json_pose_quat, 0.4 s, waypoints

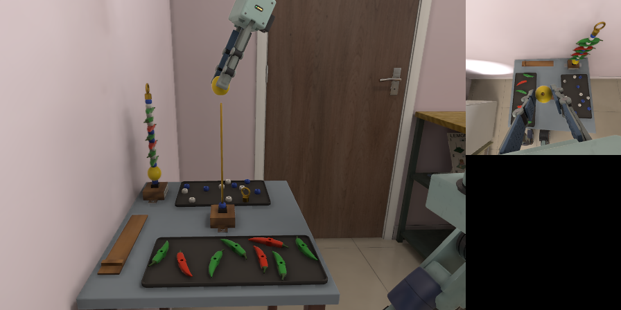R 540 -231 1114, 42 7 -90, 17 -99 0, 38. Camera 598 501 1170, -10 -95 -30, -99 11 0
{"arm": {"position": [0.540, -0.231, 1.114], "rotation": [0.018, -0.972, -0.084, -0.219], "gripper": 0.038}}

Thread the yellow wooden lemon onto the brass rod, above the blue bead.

{"arm": {"position": [0.540, -0.231, 1.106], "rotation": [0.018, -0.972, -0.085, -0.219], "gripper": 0.029}}
